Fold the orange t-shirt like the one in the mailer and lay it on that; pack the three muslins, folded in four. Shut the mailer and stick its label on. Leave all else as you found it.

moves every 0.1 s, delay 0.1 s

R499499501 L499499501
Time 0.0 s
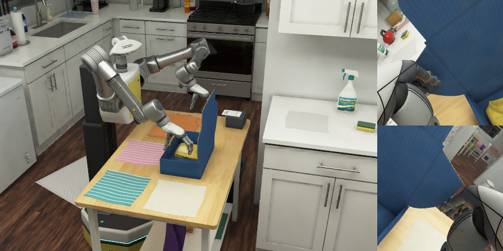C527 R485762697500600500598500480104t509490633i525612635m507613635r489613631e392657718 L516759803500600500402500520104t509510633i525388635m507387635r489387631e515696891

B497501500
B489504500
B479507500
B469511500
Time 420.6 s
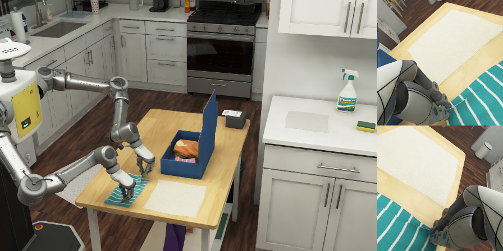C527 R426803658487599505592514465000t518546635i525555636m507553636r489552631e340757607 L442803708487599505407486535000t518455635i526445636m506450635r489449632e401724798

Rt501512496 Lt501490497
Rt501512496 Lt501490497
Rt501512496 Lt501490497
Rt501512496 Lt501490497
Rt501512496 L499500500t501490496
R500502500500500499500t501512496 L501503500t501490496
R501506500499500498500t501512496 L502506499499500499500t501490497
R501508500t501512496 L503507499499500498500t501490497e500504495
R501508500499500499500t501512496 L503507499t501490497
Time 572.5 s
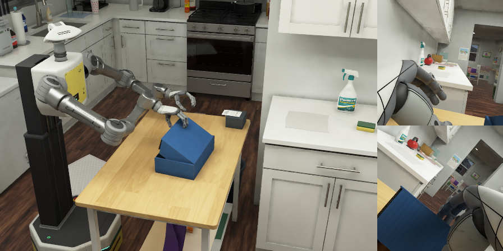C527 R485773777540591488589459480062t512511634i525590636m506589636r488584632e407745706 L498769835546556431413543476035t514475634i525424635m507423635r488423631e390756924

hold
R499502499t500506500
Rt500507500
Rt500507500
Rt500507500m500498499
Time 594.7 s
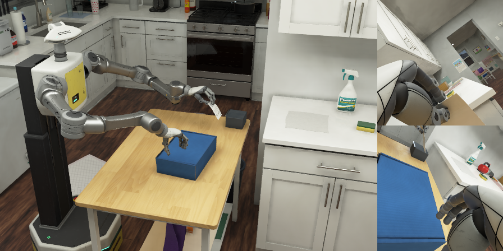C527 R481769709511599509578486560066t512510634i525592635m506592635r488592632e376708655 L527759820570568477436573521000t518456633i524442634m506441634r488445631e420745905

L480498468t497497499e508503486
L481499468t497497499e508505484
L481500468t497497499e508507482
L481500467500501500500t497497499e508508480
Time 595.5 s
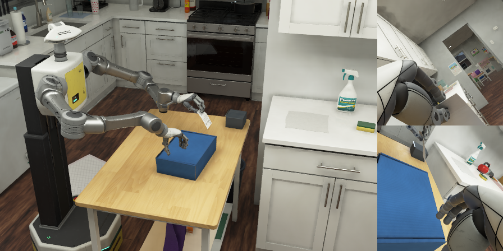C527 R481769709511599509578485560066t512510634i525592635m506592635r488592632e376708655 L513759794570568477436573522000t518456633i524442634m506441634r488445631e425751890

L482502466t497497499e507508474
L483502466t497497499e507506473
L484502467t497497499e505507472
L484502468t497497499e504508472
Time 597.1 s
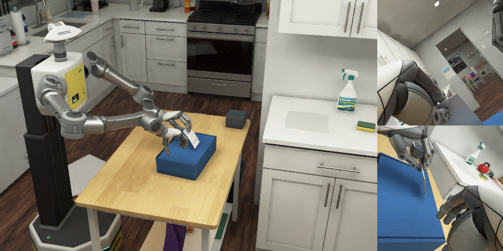C527 R481769709512599509578485560066t512510634i525592635m506592635r488592632e376708655 L496767756569568476436573523000t518456633i524442634m506441634r488445631e427760861

Lt497497499
L501500502t497497499
L501500503t497497499
Lt497497499
Lt497497499
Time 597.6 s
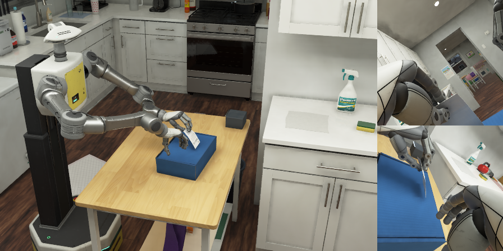C527 R481769709512599509578485560066t512510634i525592635m506592635r488592632e376708655 L497767757569568476436573523000t518456633i524442634m506441634r488445631e427760861

Lt497497499
Rt500501500i500499500 Lt496497499
R500499503500499500500t501504500i500495500m500496500r500496500 L500502501t496497499
R501500505499498501500t501508500i500492500m500493500r500493500 L500505500t496497499
R503501508499497501500t502510500i500490500m500490500r500490500 L500509500t496497499
R505502510499496501500t502511500i500489500m500489500r500490500 L500510500t496497499
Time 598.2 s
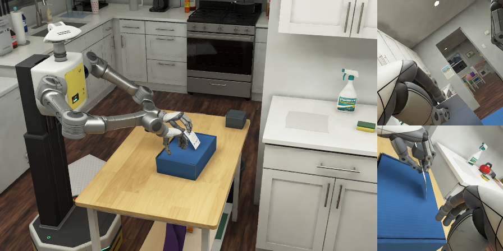C527 R482769711510599509577487563051t513517634i525584635m506585635r488585632e378708656 L497770756569568476436573523000t518456633i524442634m506441634r488445631e427762861

R507502512499496501500t500502500i500497500m500497500r500494500 L497510501t496497499
R508503514498495501500t500506499i499496500m500498499r500494500 L493508504t496497499
R509503515498494501500t500499500i500499500m500498500r500498500 L490506506t496497499
R509504516498494501500t500502500i500496500m500495500r500497500 L489505506t496497499e497503505
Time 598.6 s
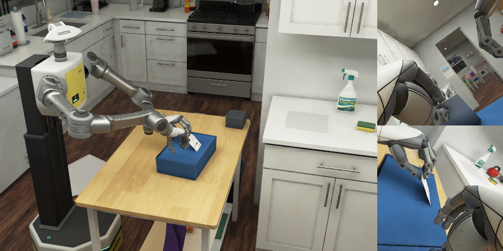C527 R486771716508599507572489569038t514524633i525577635m506579635r488577632e384710661 L495774757569568476436573523000t518456633i524442634m506441634r488445631e425764862

R508504516498495501500t500502500 L489506505t496497499
R508504515498495501500t501504500 L491508504t496497499
R509504515498494501500t500508499i499496499m500498499 L492510503t496497499
R509504515498494502500t501518496i499490498m500495498 L493510503t496497499
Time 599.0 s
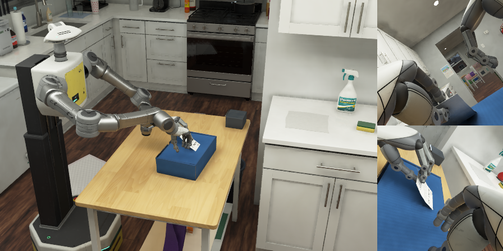C527 R490774722505600505566492575031t515527633i525574635m506575635r488575632e391712667 L491777759569568476436573523000t518456633i524442634m506441634r488445631e423766863

R509504515498494502500t500499501i500501501m500500501 L494510503t496497499
R508503515498494501500m500502501 L495510503t496497499
R508503515498495501500 L495511502t496497499
R509503515498495501500 L496510502t496497499
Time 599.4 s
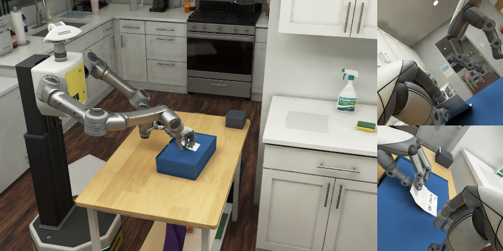C527 R494776728502600503560496580031t515528634i525574636m506575635r488575632e398714674 L489782759569568476436573523000t518456633i524442634m506441634r488445631e420769864

R508504515498494501500 L497509502t496497499e500501500
R507503513498495501500 L498508502t496497499
R506503511499496501500 L499505501t496497498
R504501509499497501500 L499503501t496497498
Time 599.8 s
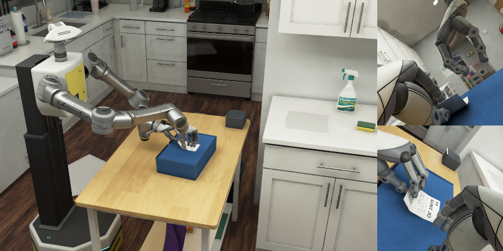C527 R497778733500600501553499585032t515527634i525575636m506575635r488575632e404715681 L489786760569568476436573523000t518456633i524442634m506441634r488445631e420770864

R502500506499498500500 Lt496497499
R500499503 Lt496497499
L499499500t496496499
Lt496496499
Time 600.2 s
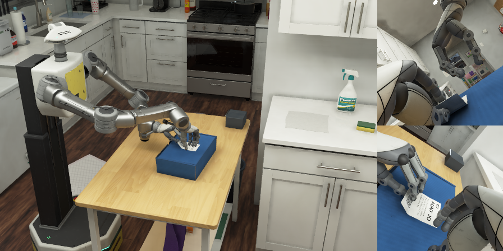C527 R498778734500600500552500585032t515527634i525575636m506575635r488575632e405715683 L489786760569568476436573523000t518456633i524442634m506441634r488445631e420770864

Lt496496499
Lt496497499
Lt496497499m500500501
R499499501 L499499500t496497499
Lt496497499m500501500
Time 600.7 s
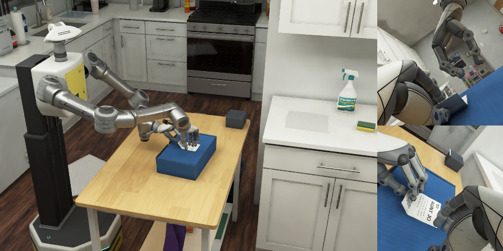C527 R498778734500600500552500585032t515527634i525575636m506575635r488575632e405715683 L489786760569568476436573523000t518456633i524442634m506441635r488445631e420770864

Lt496496499r500501500
Lt496496499
Lt496496499
R499498502 Lt496496498i500503499
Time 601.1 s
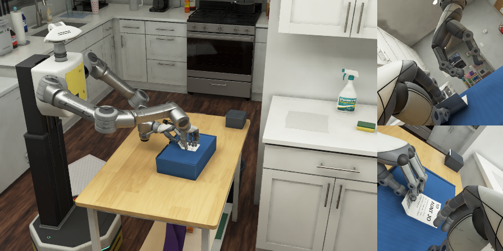C527 R498778734500600500552500585032t515527634i525575636m506575635r488575632e405715683 L489786760569568476436573523000t518456633i524442634m506441635r488446631e420770864

R500499506500499500500 Lt496496498
R501499511500498500500 Lt496496498
R502500516501497499500e510501514 Lt496496499
R503501520501496499500 Lt496496499
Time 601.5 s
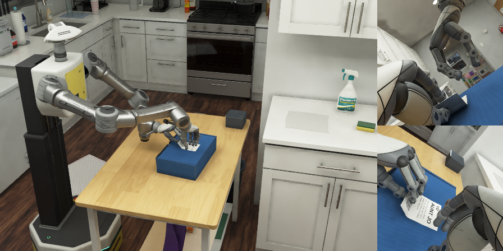C527 R499778737500600501550499586032t515527634i525575636m506575635r488575632e407715686 L489787760569568476436573523000t518456633i524442634m506441634r488446631e420770864

R503503522501495499500 Lt496496499
R503505521501495499500 Lt496496499
R503506519501495499500 Lt496496499
R503507518501496499500 L499499500t496496498
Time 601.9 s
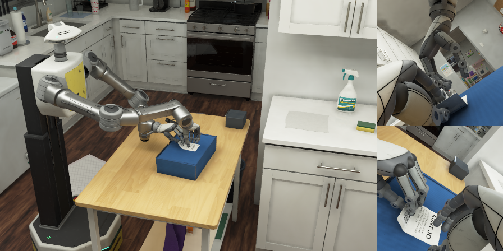C527 R501780747501600503543497590032t515527634i525575636m506575635r488575632e410718693 L489786760569568476436573523000t518456634i524442634m506441635r488446631e419770864

R503509517501497499500 Lt496496498
R502511515500497500500 Lt496496498r500501500
R501513512500498500500 Lt496496499
R500514508 Lt496496499m500501500
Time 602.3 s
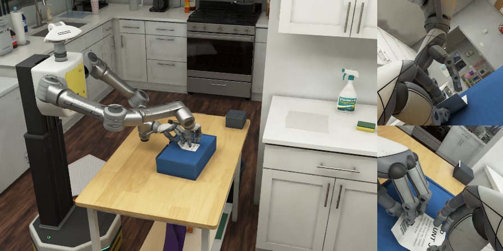C527 R503785753501600503539497592032t515527634i525575636m506575635r488575632e413721699 L489786760569568476436573523000t518456633i524442634m506441634r488446631e419770864

R499513503 Lt496496499
R499509501 Lt496496498
Lt496496498r500499500
R499506500 Lt496496498
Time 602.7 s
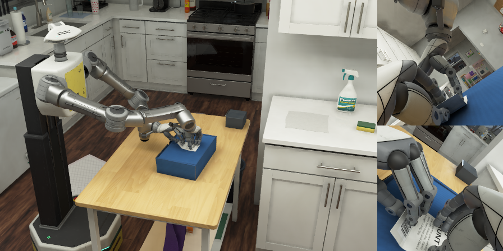C527 R503788754501600503539496592032t515527634i525575636m506575635r488575632e413723701 L488786760569568476436573523000t518456633i524443634m506441635r488447631e419770864

Lt496495499
Lt496495499r500501500
Ri500500499 Lt496495499
Lt496496498
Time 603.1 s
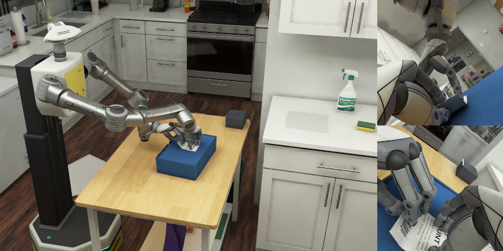C527 R503788754501600503540497592032t515526634i525575636m506575635r488575632e414723702 L488786760569568476436573523000t518456634i524442634m506441635r488446631e419770864

Lt497497499
L498498501t499499500i500501500
Ri500500501 L497498501t500501500i500499500m500499500r500499500
L497498502r500498500
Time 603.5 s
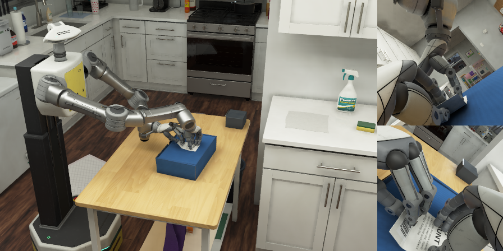C527 R503788754501600503540497592032t515527634i525575635m506575635r488575632e414723702 L488786760569568476436573523000t517456634i524442635m506441635r488447631e419770864

Rt500501500 L496498502t500501500i500499500m500498500r500498500
R498506500 L495497502t500501500i500498500r500498500
L495496502t499504500i500496500m500496500r500496500
Lt499509500i500493500m500493500r500491500
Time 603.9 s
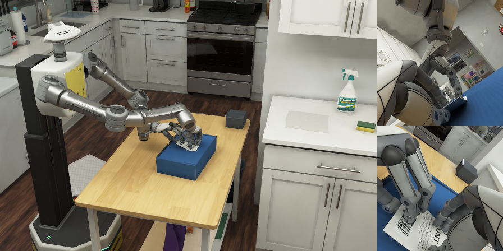C527 R503788754501600503540497592030t515528634i525575636m506575635r488575632e414723701 L487786760569568476436573523002t517457634i524440634m506439635r488444631e419770865

Rt500498501 Lt498511500i500494501r500491500
Rt499497501 Lt498510500r500491500
Rt499496501 Lt499508500
Rt499495501 Li500499500
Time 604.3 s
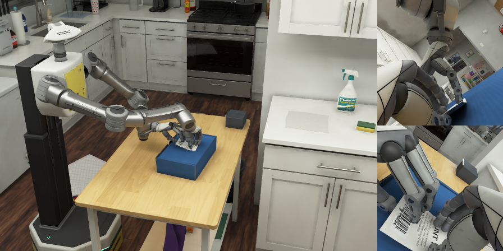C527 R503788754501600503540497592028t515530633i525575636m506575635r488575632e414723701 L487785760569568476436573523018t516467634i524433635m506433635r488433631e419770865

Rt499494501
hold
Rt499493502 Lt500497500
Rt499493502 L497500500t501496500
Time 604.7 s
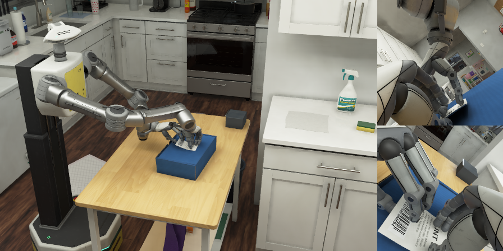C527 R503788755501600503540497592029t515529633i525575636m506575635r488575632e414723702 L486785761569568476436573523023t515471634i524433635m506432635r488432631e419770865

Rt499493502 L494500501
Rt499492501 L490499503
L487498505
Rt498491501 L485497506
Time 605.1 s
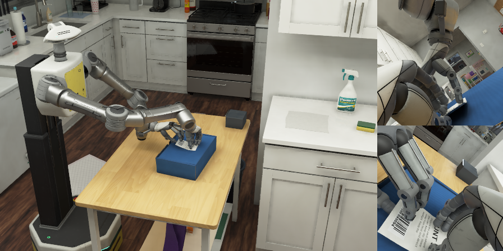C527 R503788755501600503540497592029t515529634i525575636m506575635r488575632e414723702 L483785762569568476436573523019t516467634i524433635m506432635r488432631e417772867

L485497506e498501508
Rt498490502 L487496507
L488494508
L489493510
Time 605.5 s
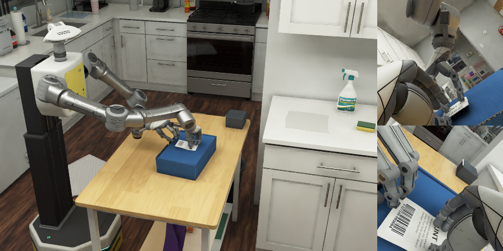C527 R503788755501600503540497592030t515528634i525575636m506575635r488575632e414723702 L477783765569568475436573523019t516467634i524433635m506432635r488432631e416772871

Rt498490501 L490491511
Rt498489501 L492489512
L494488512
L495490510
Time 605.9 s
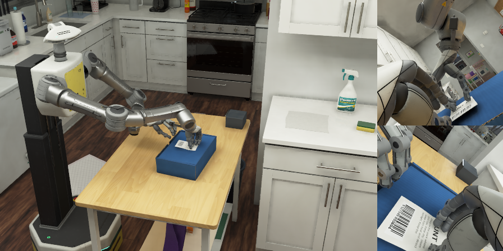C527 R503788755501600503540497592030t515528634i525575636m506575635r488575632e414723702 L473779770569568475436573523019t516467634i524433635m506432635r488432631e415772876

Rt498489501 L497492508e502494508
L498494504
Rt498488502 L499497501
hold
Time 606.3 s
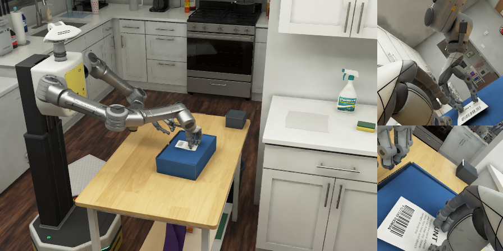C527 R503788755501600503540497592031t515528634i525575636m506575635r488575632e414723702 L472776773569568475436573523019t516467634i524433635m506432635r488432631e415770878

hold
hold
Rt498488501
Rt498487501
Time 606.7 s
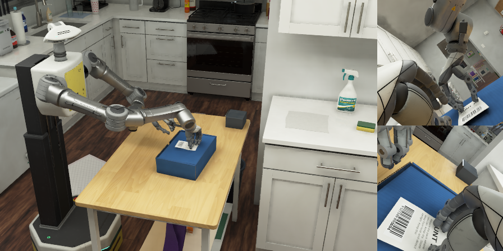C527 R503788755501600503540497592031t515528634i525575636m506575635r488575632e414723702 L472776773569568475436573523019t516467634i524433635m506432635r488432631e415770878

L500500498
hold
L500500499
hold
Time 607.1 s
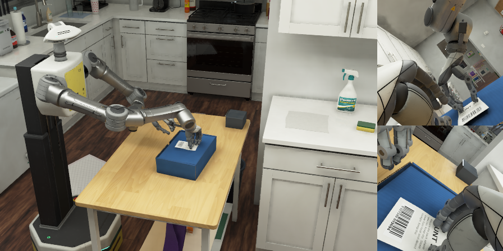C527 R503788755501600503540497592031t515527634i525575636m506575635r488575632e414723702 L472776772569568475436573523019t516467634i524433635m506432635r488432631e415771878

Rt498487501
L499500500
R498503496 L495501503500500501500
R497499496t498487501 L490503506501501502500
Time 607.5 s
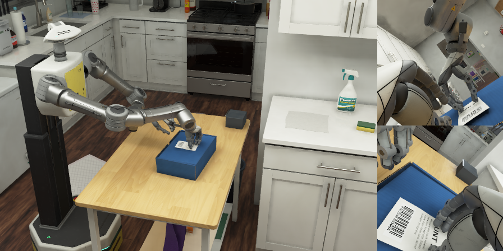C527 R503788755501600503540497592033t514526634i525575636m506575635r488575632e414723702 L472777773569568475436573523019t516467634i524433635m506432635r488432631e414771878

R496495498t498488501 L487505510501501502500
R494492500t499495500 L486508512501500503500
R491491503t501507500e498494493 L488512513501500504500e494500513
R489494504t502511499 L492517514502501504500
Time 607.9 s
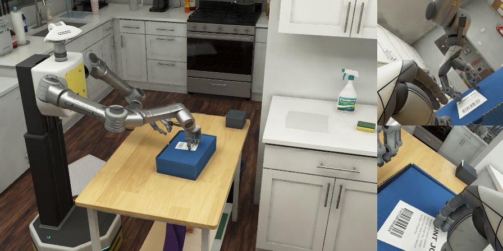C527 R501786755501600503539497592042t513517635i525575636m506575635r488575632e412721698 L467781778565572476433570525019t516467634i524433635m506432635r488432631e411772884

R488497504 L497521513502501505500
R488500504t501505499 L499523511502501505500
R491504502 L501523509502501504500
R494508502t500501500 L501521507501501503500e498499506
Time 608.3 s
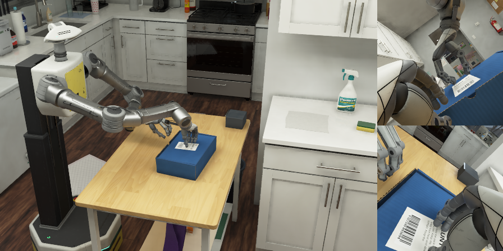C527 R497786756502600503540496592033t515526634i525575636m506575635r488575632e411721694 L466791783560577477429564528019t516467634i524433635m506432635r488432631e408772889

R497509501 L501516505501500503500
R498508501 L501511504501500502500
R498505500 L500505502
hold
